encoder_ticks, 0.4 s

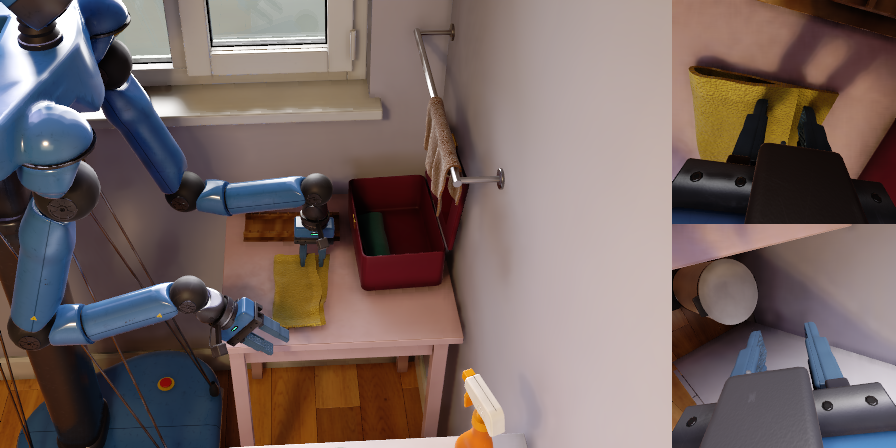R joints -3 -28 134 -3 -59 -87, 424 -205 108, 74 0 -67, 67 1 74, 42. L joints -10 16 88 1 -108 101, 508 134 19, -7 0 -100, 100 0 -7, 34. Torso joints 607. Base. Camera 495 -1392 1468, 4 75 -66, 100 -5 0
2010,1734,3575,2017,1379,1061,42,1931,2228,3048,2059,823,3193,34,607,0,0,2048

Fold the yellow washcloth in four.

2010,1734,3574,2017,1378,1061,42,1937,2236,3035,2065,832,3189,34,607,0,0,2048
